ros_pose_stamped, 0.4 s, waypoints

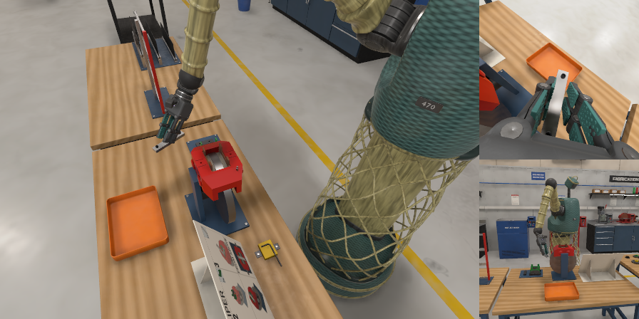R 631 -658 297, 64 1 -77, 2 -100 0, 23. Base. Camera 986 34 944, -51 -47 -72, -68 73 1
pose: {position: {x: 0.6311, y: -0.6577, z: 0.2967}, orientation: {x: -0.940, y: -0.012, z: -0.342, w: 0.003}}
gripper: {position: 0.0231}
base: {forward: 0.0000, left: 0.0000, turn_left: 0.000}

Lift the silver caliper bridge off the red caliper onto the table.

pose: {position: {x: 0.6312, y: -0.6567, z: 0.1522}, orientation: {x: -0.940, y: -0.013, z: -0.342, w: 0.002}}
gripper: {position: 0.0000}
base: {forward: -0.0002, left: 0.0000, turn_left: 0.000}
